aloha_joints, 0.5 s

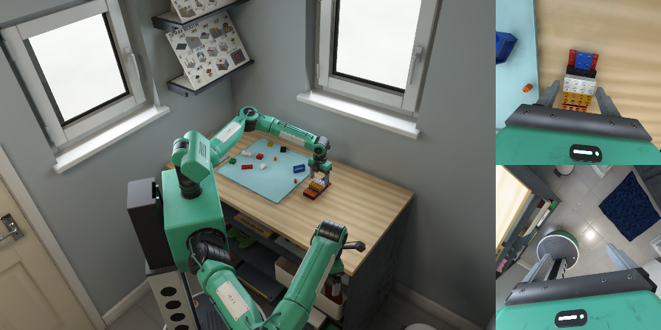R joints 133 71 -115 120 -70 98 -132, 447 -366 272, 0 0 -100, 0 -100 0, 110. L joints 99 45 -114 82 99 -74 70, 672 334 60, 0 0 -100, 58 -82 0, 72. Torso joints 612. Base. Camera 123 -1094 1374, 11 78 -62, 98 -20 -8
[1.728, 0.787, -1.984, 1.436, 1.725, -1.287, 1.223, 0.66, 2.325, 1.245, -2.002, 2.102, -1.229, 1.704, -2.312, 1.00, 0.612, 0.000, 0.000, 0.000]

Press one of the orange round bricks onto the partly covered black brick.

[1.810, 1.003, -2.013, 1.664, 1.679, -1.323, 1.229, 0.26, 2.323, 1.245, -2.003, 2.102, -1.230, 1.702, -2.313, 1.00, 0.612, 0.000, 0.000, 0.000]
